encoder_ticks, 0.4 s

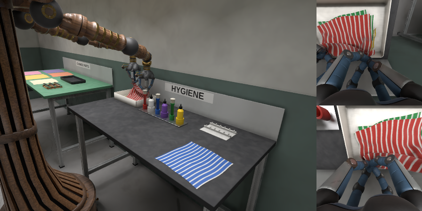R joints 8 71 -88 47 75 -78 -5, 849 -29 99, 0 0 -100, 71 71 0, 12, tips 0 -8 176, 15 -1 170, 2 23 173, 3 4 175. L joints 23 76 -94 60 80 -79 -7, 849 155 143, 1 0 -100, -70 71 -1, 0, tips 0 -2 178, 14 -1 169, 3 -14 170, -9 -9 183. Torso joints 463. Base. Camera -206 -1243 529, 66 67 -33, 72 -70 2
2137,2858,1049,2578,2897,1158,1991,12,0,-8,176,15,-1,170,2,23,173,3,4,175,2310,2917,977,2728,2954,1149,1968,0,0,-2,178,14,-1,169,3,-14,170,-9,-9,183,463,0,0,2048

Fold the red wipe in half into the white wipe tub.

2169,2847,1037,2642,2881,1155,2005,0,0,16,158,-5,0,156,0,-6,154,36,0,144,2342,2913,957,2800,2949,1153,2032,0,0,-32,156,-4,0,157,0,5,156,45,0,140,462,0,0,2048
